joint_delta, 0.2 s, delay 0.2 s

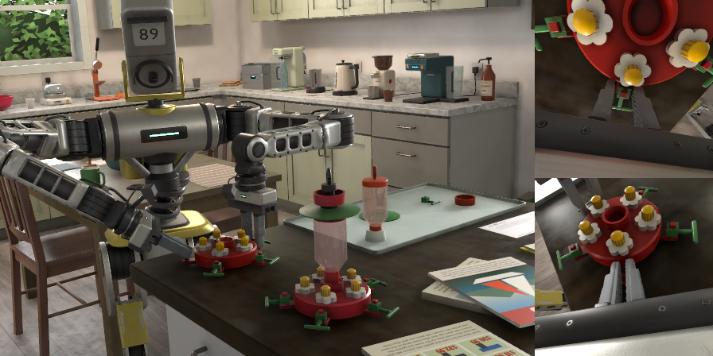R joints 107 46 -129 114 -26 14 -71, 425 -42 32, 17 81 -56, 98 -20 0, 7. L joints 89 37 -89 108 -90 90 5, 411 117 26, -1 0 -100, -92 -40 1, 25. Torso joints 404. Base. Camera 1742 -346 486, -91 34 -22, 36 93 -5

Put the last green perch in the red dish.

R525517486511496513506524 L531522525513538533521500
